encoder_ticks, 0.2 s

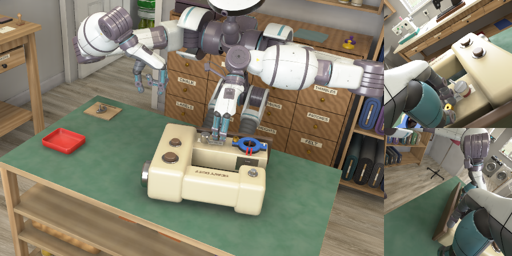R joints 121 38 -56 95 116 -95 -42, 690 -91 212, 0 0 -100, -27 96 0, 26, tips 21 26 153, 22 90 154, 9 54 93. L joints 144 53 -95 125 66 -90 87, 693 177 122, 2 1 -100, -96 -27 -2, 7, tips 21 -42 153, 34 -69 155, 9 -70 155. Torso joints 277. Base. Camera 1873 537 874, -80 -31 -52, -41 91 8
3424,2484,1413,3128,3366,968,1571,26,21,26,153,22,90,154,9,54,93,3690,2652,970,3471,2803,1025,3035,7,21,-42,153,34,-69,155,9,-70,155,277,0,0,2048

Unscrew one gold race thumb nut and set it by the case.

3424,2484,1413,3128,3366,968,1571,26,21,26,153,22,90,155,8,54,94,3687,2654,970,3472,2800,1028,3037,0,20,-48,152,33,-66,154,8,-65,152,277,0,0,2048
